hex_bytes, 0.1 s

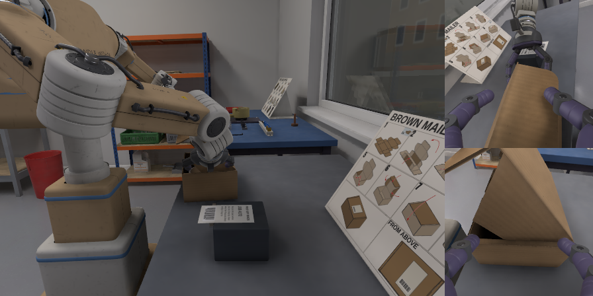R -47 248 731, -9 53 84, 99 0 11, 95, tips 0 -56 146, 0 55 147. L -115 130 844, 47 43 -77, -87 35 -34, 60, tips 0 39 146, 0 -38 147. Base. Camera 364, -1 26 97, 100 3 0

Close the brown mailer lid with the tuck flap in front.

7F380280C8008008003F48008008008008008007EB80B81080080080085C800800800800800800800800800
